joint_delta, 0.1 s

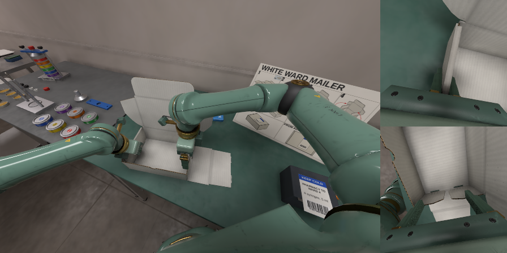R joints 87 29 -88 119 117 -112 62, 379 -83 90, 0 0 -100, 90 -45 0, 100. L joints 76 41 -89 112 74 -79 72, 493 119 24, 37 -19 -91, -45 -89 0, 9. Torso joints 328. Base. Head -16 48. Camera 144 -22 502, 64 -18 -74, -27 -96 0

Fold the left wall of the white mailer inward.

R497499502494501501494499 L479499498487470526489499 B500500500 E501500
